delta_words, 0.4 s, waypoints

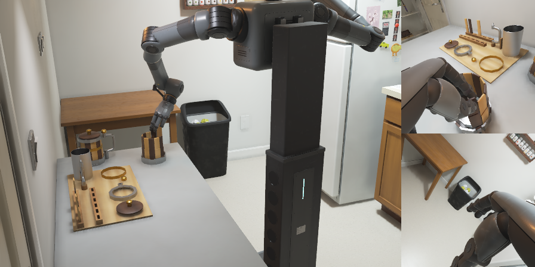R 530 261 2215, 0 100 0, -49 0 87, 96, tips 17 -13 122, 29 106 123, 6 107 125, -18 107 121. L -236 642 1859, -43 90 -1, 5 4 100, 0, tips 17 -38 123, 24 -54 125, 6 -54 124, -14 -42 57. Base. Camera 1603, -1 34 94, 100 3 0

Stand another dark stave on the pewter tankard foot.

R right 0 L down 6 away 1t502486496i499509497m500506497r500500500 B500500500
